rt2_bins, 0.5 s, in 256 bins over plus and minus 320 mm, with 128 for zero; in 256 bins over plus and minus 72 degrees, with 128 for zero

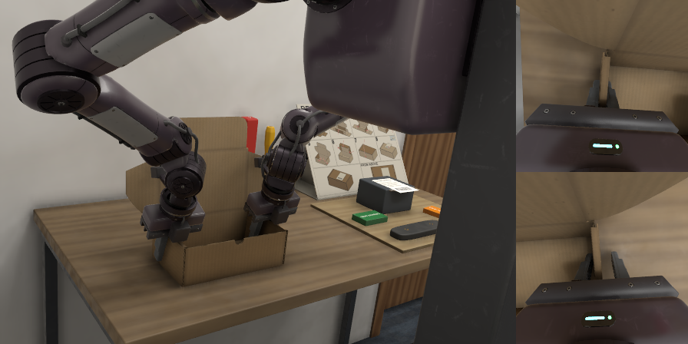R 490 -117 31, 37 -7 -93, -2 -100 7, 34. L 498 121 27, 39 -1 -92, -2 -100 0, 9. Base. Camera -374 542 487, 78 -57 -27, -56 -82 10

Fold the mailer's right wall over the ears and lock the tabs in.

0 128 128 126 127 127 128 179 128 128 128 128 128 128 255 128 128 128
